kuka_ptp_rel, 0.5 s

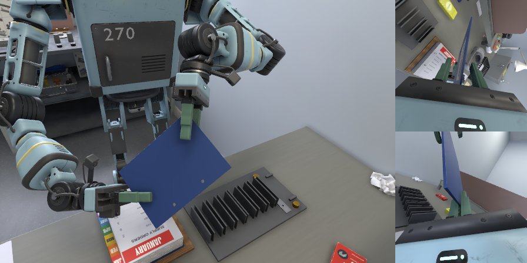R joints 41 23 -41 65 -13 44 7, 579 -99 933, 54 80 28, 51 -57 65, 3. L joints 78 22 -66 105 40 -80 -59, 544 9 1052, 60 -31 -74, 51 -56 65, 44. Torso joints 495. Base. Camera 930 -165 1385, -71 35 -61, 40 91 7

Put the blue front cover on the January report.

R: PTP_REL {A1 0.17, A2 -0.07, A3 0.56, A4 -5.30, A5 0.32, A6 5.14, A7 -0.82}
R: GRIP(0.0)
L: PTP_REL {A1 0.64, A2 0.90, A3 0.75, A4 2.55, A5 1.03, A6 -1.96, A7 0.77}
L: GRIP(43.2)
